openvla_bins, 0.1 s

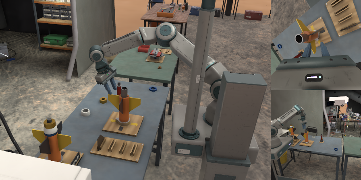R -124 0 1441, 31 80 51, -58 58 -57, 32. Base. Camera 1685, 3 -88 -47

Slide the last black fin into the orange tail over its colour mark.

128 139 113 140 141 140 74 128 128 128
